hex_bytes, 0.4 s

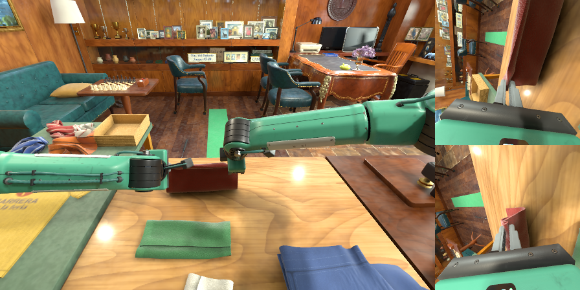R 52 415 534, 0 84 54, 4 54 -84, 10. L -169 418 524, -1 58 81, 3 81 -58, 8. Base. Head 0 32. Camera 1326, 0 53 85, 100 0 0

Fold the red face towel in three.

8087FD7F980C7FC7FFED67FB8027F78178077FFEF9800800800800800
